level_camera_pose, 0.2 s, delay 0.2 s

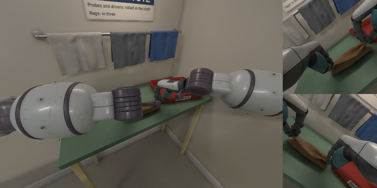R 104 354 492, -18 95 25, -54 -31 78, 0, tips 22 50 152, 30 69 154, 5 67 153. L -70 353 407, -9 95 30, 28 31 -91, 0, tips 21 -47 154, 31 -64 155, 6 -60 154. Base. Head -17 33. Camera 438, 0 54 84, 100 0 0
R526589373482595525446469578000t500500500i500500500m500500500 L482588352491595530528531409000t500500500i500500500m500500500 B500500500 E500500

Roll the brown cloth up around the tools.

R528597369480594527447466578000t501510497i500492497m500499499 L484596348491594533527535410000t501481494i499513496m500504498
